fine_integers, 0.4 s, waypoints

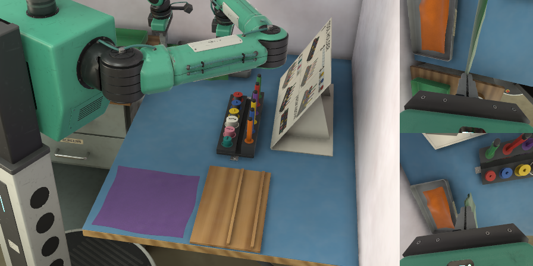R 679 -121 169, 14 8 -99, -88 -45 -16, 2. L 580 69 171, 15 7 -99, -88 -45 -17, 2. Base. Camera -768 -1149 1158, 63 49 -60, 62 -79 0
67866,-12084,16923,-25609,15584,-1240,193,58020,6902,17094,-25567,15639,-1408,202,0,0,0

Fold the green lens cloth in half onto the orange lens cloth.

74723,-10542,16754,-24799,15074,-2121,290,64844,8428,16990,-24792,15025,-2195,294,-8,9,5
